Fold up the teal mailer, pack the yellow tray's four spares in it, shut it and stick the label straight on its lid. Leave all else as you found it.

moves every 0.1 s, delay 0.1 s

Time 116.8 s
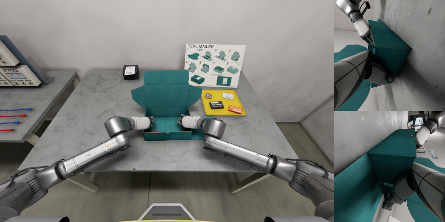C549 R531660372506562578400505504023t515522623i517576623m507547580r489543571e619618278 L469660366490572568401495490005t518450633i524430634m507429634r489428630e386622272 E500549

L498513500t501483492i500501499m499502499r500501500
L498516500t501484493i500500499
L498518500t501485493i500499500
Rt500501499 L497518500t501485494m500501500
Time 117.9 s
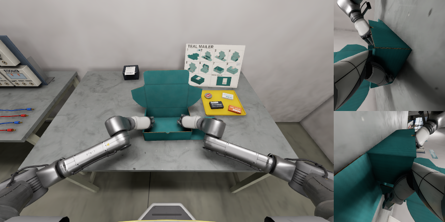C549 R531660373506562578400505504022t515523622i517576623m507547580r489543571e619618279 L469661366491574567400496491007t518452634i524428633m506429634r489429630e386622273 E500549

Lt501485494
Rt500499500 Lt501485494m500501500
Lt501486495i500499501
L497519500t501488495i500498501m501500500
L497521500t501489496i500498501r500499500
Rt500500501 L496522500t501490496i500498500
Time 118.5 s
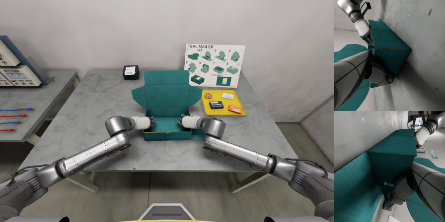C549 R531660373506562579400505504023t515522622i517576623m507547580r489543571e619618279 L470661367491574567400496491009t518453634i524427634m507429634r489429630e386622274 E500549

Lt501490496m500499500
Lt501491496i500498500
R499500501 Lt501491496
Lt501491497
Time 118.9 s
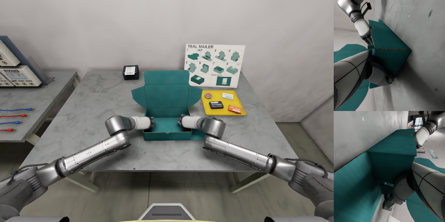C549 R531660373506562579400505504023t515522623i517576623m507547580r489543571e619618279 L469661366492575566400496491011t518454634i524424634m507428634r489428630e386621274 E500549

Lt501491497
Lt501491497
Lt501491497
Rt500501499 L499501501500500500500t501491497
Lt501491497
Lt501492497
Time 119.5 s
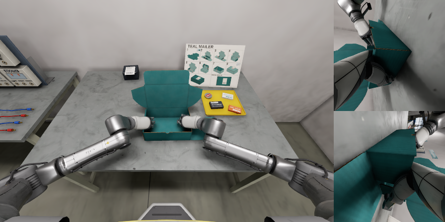C549 R532660373506562578400505504022t515523622i517576623m507547580r489543571e619618278 L470660366490579561401495491010t518452633i524424634m507427634r489428631e385619276 E500549

Lt500494498m499501500
Lt500494498
Lt500494498
L499502499t500494498m500502499
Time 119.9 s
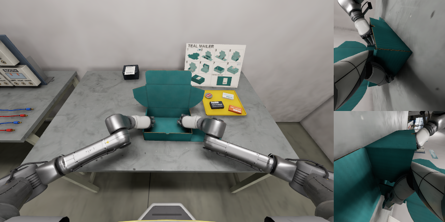C549 R532660372506562579400505504022t515523622i517576623m507547580r489543571e619618277 L470661365491577564400496491009t518451633i524424634m506427635r489427631e386620274 E500549

R499500499 L497509499507501500500t500494498m500503499
R500499497t500501500 L495519499513502500500t500494498
R500500497 L494521497512502500500t500493498m500502500r500501500
R499502499501501500500 L493521497t500493497i500501500
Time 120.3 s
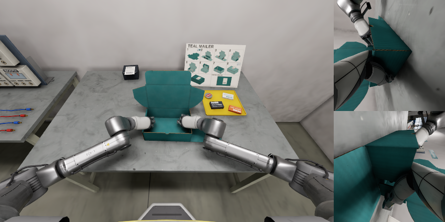C549 R531659372506562578400504504022t515523622i517576623m507547580r489543571e619618278 L470661366492572569400497492009t518451634i524424634m506428634r489427631e386622272 E500549

R498502502 L493521499508502500500t501492497
R498501502500500500500 Lt501492497
Lt501492497
Lt501492497
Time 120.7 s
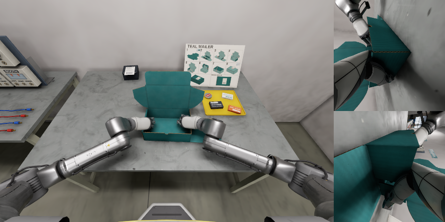C549 R531660372506562578400504504021t515524622i517576623m507547580r489543571e618618278 L469662366491574567400496491008t518451634i524425634m506428635r489427631e386622273 E500549

Rt500501501 Lt501491497
R496501498501501500500 L492515500t502482493i500506499m500505499r500502500
R491501494501503500500 L492508500t503471485i499513497m500508497r500504499
R488501491501504500500 L493506499t504469483i499513496m500509496
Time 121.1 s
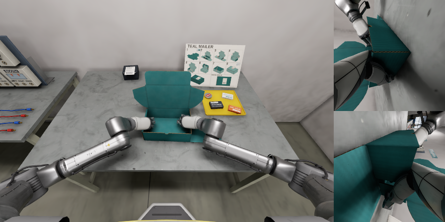C549 R530660371507562578400504506021t515524623i517576623m507547580r489543571e617620277 L469661366490574567401495491006t519450633i524428634m506427635r489427631e385622273 E500549

R488500490501504499500 Lt504469483i499512496m500511496
R492500492 Lt504469484
R496499495501501500500t500500499i500501500 L496507501t504469484
R505492487t499496499i499504500 Lt504469483
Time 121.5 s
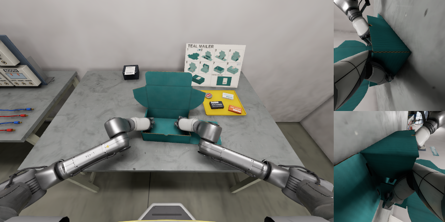C549 R528660368511562578401505510022t515523623i517576623m507547580r489543571e614624274 L469661365491572569400496492004t519449633i524429634m507427635r489426631e385622271 E500549

R515480472i499504500 Lt504469483
R515471461t499496499 Lt504470483
R508467457t500499500m500500499 Lt504470483
R507469464496500501500t500501500i500501500 Lt504470483
